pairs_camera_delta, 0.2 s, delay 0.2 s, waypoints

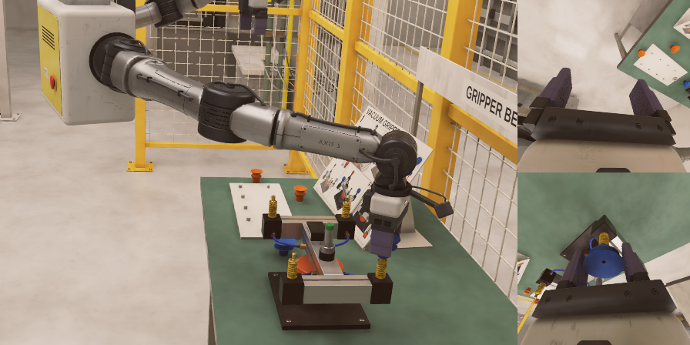R 236 130 1265, -6 94 34, -40 29 -87, 54. L -20 -465 2188, -6 94 34, 45 33 -83, 94. Camera 740, 6 -94 -34

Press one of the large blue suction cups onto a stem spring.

R: position x=-3 y=+9 z=+3 rotation rx=+0.2 ry=-0.6 rz=-0.3 grip=-10 | L: position x=+0 y=-1 z=-1
